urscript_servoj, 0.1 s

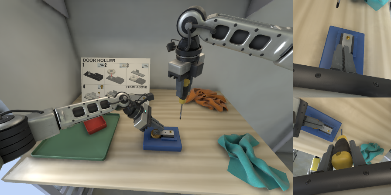R joints 106 41 -87 97 -84 104 -153, 461 -202 252, 8 -12 -99, 48 -87 14, 33. L joints 75 11 -91 69 -60 50 -62, 463 -131 73, -16 -75 -65, -98 21 0, 2. Torso joints 359. Base. Head -9 34. Camera 127 -14 471, 81 -13 -57, -16 -99 0
servoj([1.8446, 0.7240, -1.5241, 1.7013, -1.4715, 1.8236, -2.6685]) # right
rq_move(179) # right
servoj([1.3049, 0.1889, -1.5841, 1.2059, -1.0391, 0.8642, -1.0859]) # left
rq_move(250) # left
set_torso([0.359])
set_base([0.000, 0.000, 0.0000])
set_head([-0.1636, 0.6014])

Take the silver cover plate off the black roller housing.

servoj([1.8484, 0.7212, -1.5256, 1.6905, -1.4744, 1.8303, -2.6635]) # right
rq_move(202) # right
servoj([1.3043, 0.1887, -1.5843, 1.2054, -1.0396, 0.8632, -1.0869]) # left
rq_move(255) # left
set_base([0.000, 0.000, 0.0002])
set_head([-0.1613, 0.6006])
